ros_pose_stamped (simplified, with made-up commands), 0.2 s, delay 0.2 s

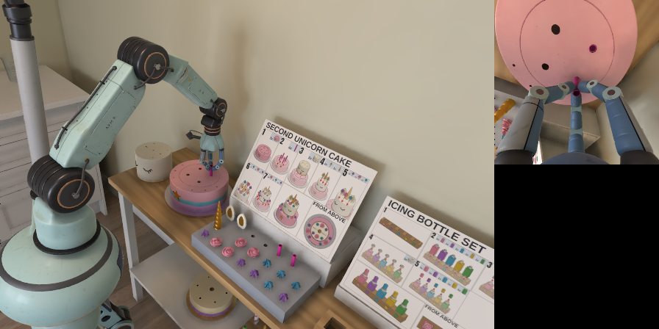R 481 225 93, 0 0 -100, 95 30 0, 7, tips 0 -11 146, 10 6 146, -10 5 146. Base. Camera 58 -828 845, 41 74 -54, 90 -43 8
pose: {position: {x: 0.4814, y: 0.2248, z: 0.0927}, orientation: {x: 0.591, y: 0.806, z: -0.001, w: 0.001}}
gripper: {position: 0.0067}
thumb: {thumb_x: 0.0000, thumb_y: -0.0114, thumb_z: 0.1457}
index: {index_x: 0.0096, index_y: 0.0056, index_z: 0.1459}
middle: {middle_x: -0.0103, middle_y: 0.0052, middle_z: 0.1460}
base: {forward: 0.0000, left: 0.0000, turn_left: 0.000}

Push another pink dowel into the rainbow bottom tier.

pose: {position: {x: 0.4818, y: 0.2250, z: 0.0650}, orientation: {x: 0.591, y: 0.806, z: 0.001, w: 0.001}}
gripper: {position: 0.0000}
thumb: {thumb_x: 0.0000, thumb_y: -0.0109, thumb_z: 0.1453}
index: {index_x: 0.0086, index_y: 0.0046, index_z: 0.1450}
middle: {middle_x: -0.0093, middle_y: 0.0043, middle_z: 0.1451}
base: {forward: 0.0000, left: -0.0002, turn_left: 0.000}
